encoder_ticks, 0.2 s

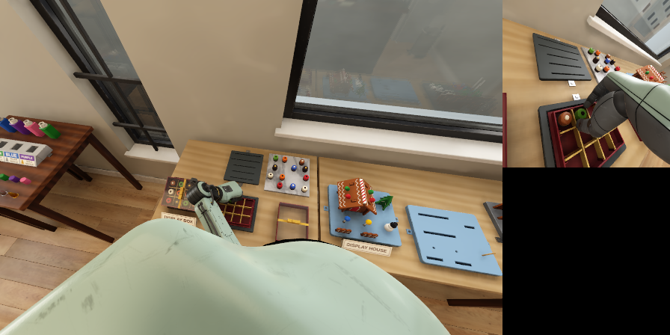R joints -76 5 95 -37 -96 82, 304 398 50, 0 0 -100, 98 -19 0, 16, tips 19 32 149, 20 82 151, 9 52 84, -14 48 76. Torso joints 747. Base. Head 44 56. Camera 81 49 915, 40 39 -83, 69 -72 0
1183,2101,3130,1626,960,2977,16,19,32,149,20,82,151,9,52,84,-14,48,76,747,0,0,2048,2548,2686

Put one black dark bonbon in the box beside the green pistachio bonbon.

1183,2102,3146,1625,946,2966,16,19,32,149,20,82,150,9,51,87,-14,48,79,747,0,0,2048,2546,2686
